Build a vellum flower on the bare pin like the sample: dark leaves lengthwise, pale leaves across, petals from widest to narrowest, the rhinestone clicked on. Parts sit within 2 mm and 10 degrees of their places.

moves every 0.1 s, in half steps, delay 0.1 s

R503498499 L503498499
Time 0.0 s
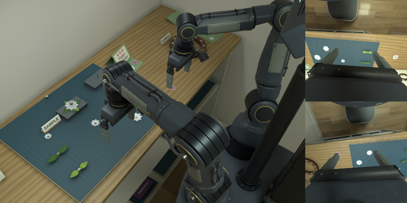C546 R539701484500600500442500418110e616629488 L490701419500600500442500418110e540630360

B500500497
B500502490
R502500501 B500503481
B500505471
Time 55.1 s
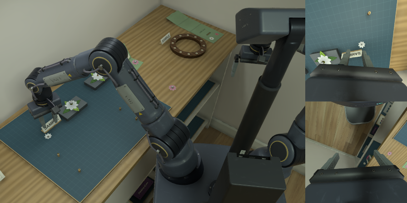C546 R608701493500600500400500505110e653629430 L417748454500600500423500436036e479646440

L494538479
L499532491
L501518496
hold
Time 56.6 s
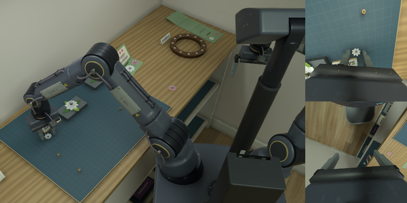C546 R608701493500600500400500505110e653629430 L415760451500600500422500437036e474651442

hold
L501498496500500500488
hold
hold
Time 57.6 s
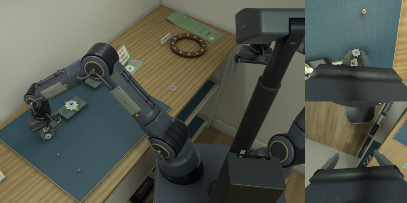C546 R608701493500600500400500505110e653629430 L415760451500600500422500437027e474651442

L502458501
L503438503
L507432511
L513440530500504500500
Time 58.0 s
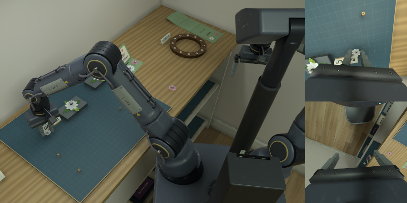C546 R608701493500600500400500505110e653629430 L415751452500600500422500437027e479646440

L524456550500510500500
L533476572500514500500
L541490592500516500500
L546498604500516500500
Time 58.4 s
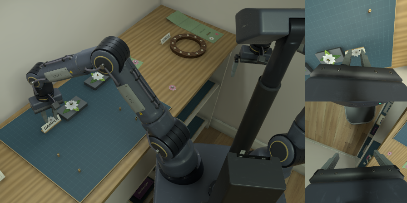C546 R608701493500600500400500505110e653629430 L421743464500600500418500443027e484643442

L545500601500516500500
L545498601502516501500
L546498604502516501500
L545498599502516501500
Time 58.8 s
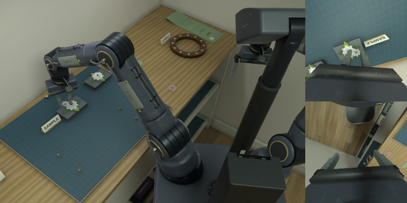C546 R608701493500600500400500505110e653629430 L430743487500600500411500453027e486645449

L547498602500516500500
L547498602500516500500
L547498602502516501500
L545498599502516501500
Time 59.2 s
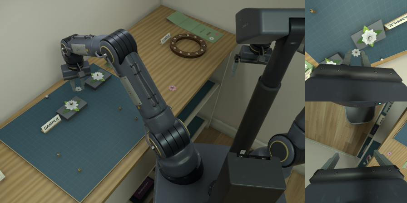C546 R608701493500600500400500505110e653629430 L439744506500600500407500463027e487648456

L544498597500516500500
L538500584500518500500
L529500566503516499500
L523502552503510499500
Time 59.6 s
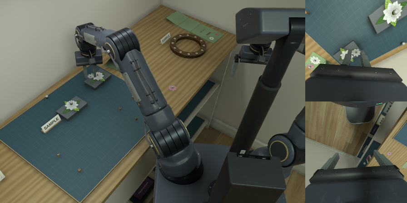C546 R608701493500600500400500505110e653629430 L449744528500600500403500476027e489655469

L520506542
L517514531
L511518518
L506512508
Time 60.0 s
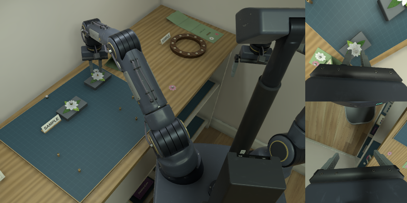C546 R608701493500600500400500505110e653629430 L453746537500600500402500479027e490659474

hold
L501498496
L501498496
hold
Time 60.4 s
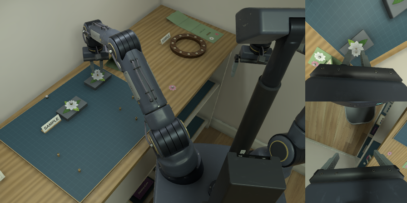C546 R608701493500600500400500505110e653629430 L453747537500600501402500479027e490660474

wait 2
L503500497
L503504497
L501506496
L501506496
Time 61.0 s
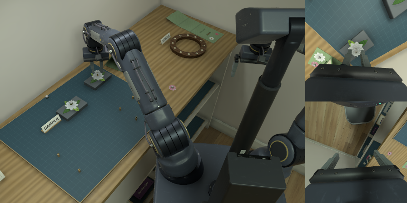C546 R608701493500600500400500505110e653629430 L453748537500600501402500479027e489660474

L501506498
L503508499
L501508498
L501506498
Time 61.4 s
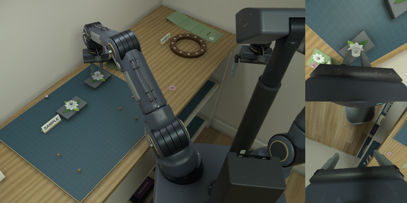C546 R608701493500600500400500505110e653629430 L453750537500600501402500479027e489661474

L501504498499500502510
hold
hold
hold
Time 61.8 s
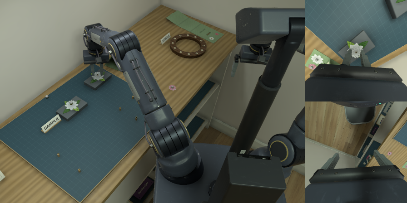C546 R608701493500600500400500505110e653629430 L453752537499600500402499479027e489661475

hold
hold
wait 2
L497482495
L489466490500500500486
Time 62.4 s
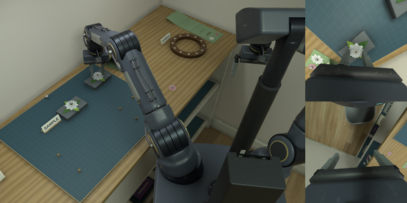C546 R608701493500600500400500505110e653629430 L453751537499600500402499479037e489660474

L466462474500498500500
L444470460502490501500
L426480448504470501500
L417486445505450504500
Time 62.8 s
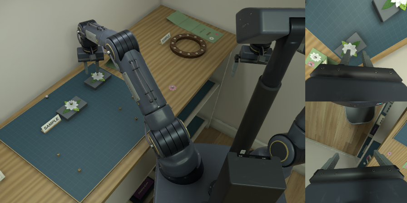C546 R608701493500600500400500505110e653629430 L444745531499600501404500474023e486658470

L412492441507446504500
L410496441507450504500
L410500441505452504500
L412504441504450506500
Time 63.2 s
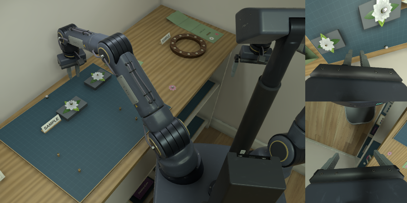C546 R608701493500600500400500505110e653629430 L424744519496600504421499439023e480660465

L424508450506450506500
L437512456506454506500
L449516464503474503500
L458520469
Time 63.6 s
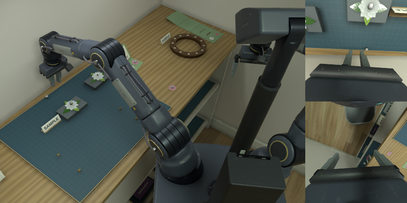C546 R608701493500600500400500505110e653629430 L408746510490599506445500416023e475664464

L466530474500498500500
L473536479
L483536488
L494532494
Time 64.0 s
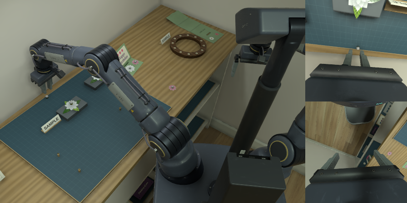C546 R608701493500600500400500505110e653629430 L401753505491599505447500415023e470671463

L501520498
hold
hold
hold
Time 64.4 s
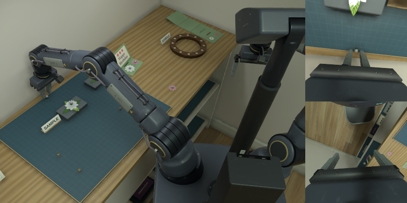C546 R608701493500600500400500505110e653629430 L401757505490599506447500415023e470672464

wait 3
L503504497
L503512497
L503514497
L503512497
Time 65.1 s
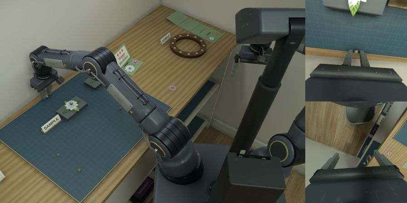C546 R608701493500600500400500505110e653629430 L401759505490599506447500415023e470672464

hold
hold
hold
L501498498500500500477
hold
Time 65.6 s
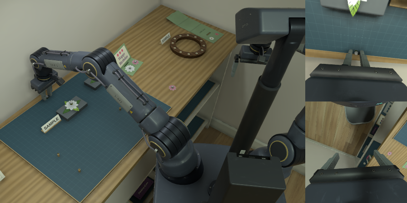C546 R608701493500600500400500505110e653629430 L401760504490599506447500415023e469673464

hold
hold
hold
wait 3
L503480499
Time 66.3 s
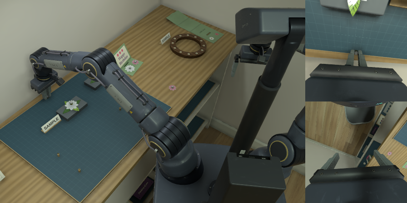C546 R608701493500600500400500505110e653629430 L401760504490599505447500415011e469673464

L504462499
L513448504
L525446513
L539450521
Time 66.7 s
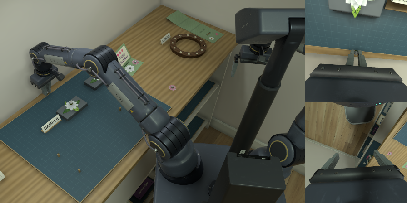C546 R608701493500600500400500505110e653629430 L403751506490599506447500415011e472668463

L548458528500502500500
L560470536500512500500
L570478542500522500500
L579484547500526500500
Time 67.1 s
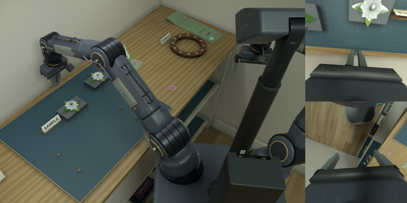C546 R608701493500600500400500505110e653629430 L415745514491599506440500420011e479660464

L584488551500524500500
L587494554500522500500
L587498554500522500500
L584500553501524498500
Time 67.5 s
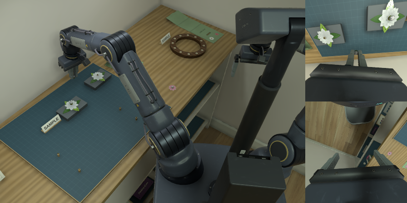C546 R608701493500600500400500505110e653629430 L433743525492599508427499432011e487655466

L575500546501524498500
L561502537500518500500
L548502528500510500500
L541504522
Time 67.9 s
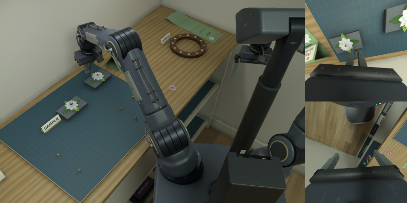C546 R608701493500600500400500505110e653629430 L447744534493599509419500442011e491654469

L534506518
L527510515502502501500
L518514510
L509510503
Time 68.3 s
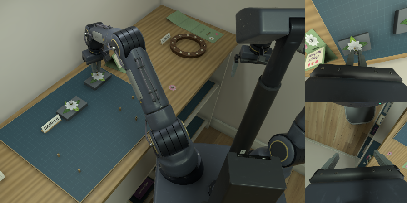C546 R608701493500600500400500505110e653629430 L452747537493599509418500443011e493654471

hold
hold
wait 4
L501500498
L503504497
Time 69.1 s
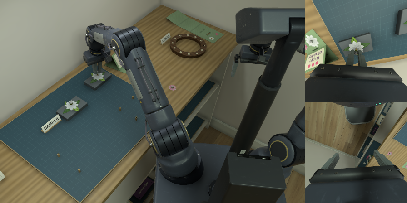C546 R608701493500600500400500505110e653629430 L453748537493599509418500443011e493654471

L503506497
L503508499
L501508498
L501508498
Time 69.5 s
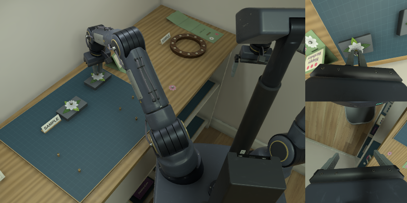C546 R608701493500600500400500505110e653629430 L453749537493599509418500443011e493655472

L501504498
hold
L501498498
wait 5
L503502499
L503506499
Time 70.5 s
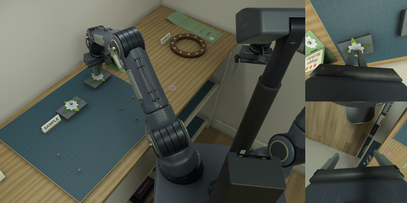C546 R608701493500600500400500505110e653629430 L453750537493599509418500443011e493655472

L503510499
L503514499
L503518499
L503522499
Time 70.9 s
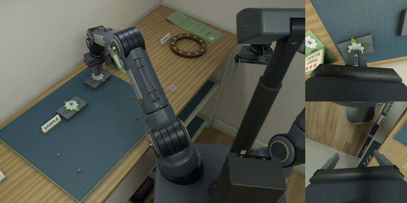C546 R608701493500600500400500505110e653629430 L453750537493599510418500443011e493655472

hold
hold
L501514498
L501508498
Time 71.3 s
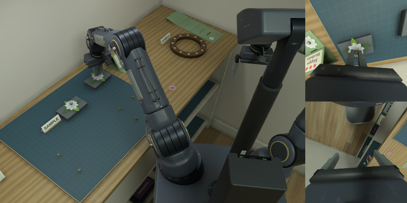C546 R608701493500600500400500505110e653629430 L453751537493599510418500443011e493656472

L501502498
L503496499
hold
hold
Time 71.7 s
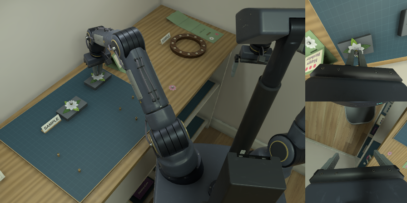C546 R608701493500600500400500505110e653629430 L453751537493599509418500443011e493655472

hold
hold
L503496499500500500514
hold
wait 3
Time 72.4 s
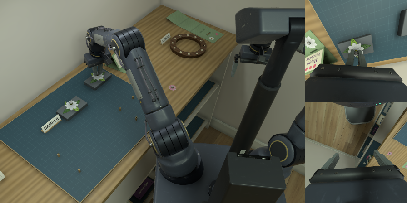C546 R608701493500600500400500505110e653629430 L453750537493599509418500443024e493655472

L501496498
L501490498
L501476498
L501458496
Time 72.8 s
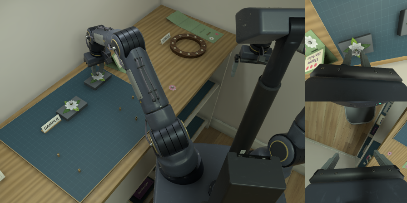C546 R608701493500600500400500505110e653629430 L453748537493599509418500443025e493655471

L504444493
L511438487500500500540
L516436476500500500540
L525442462500500500540
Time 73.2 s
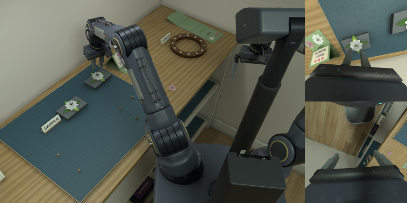C546 R608701493500600500400500505110e653629430 L454738536493599509418500443025e494651468

L533448450500500500540
L540456444500500500540
L540458442500500500537
L535466451
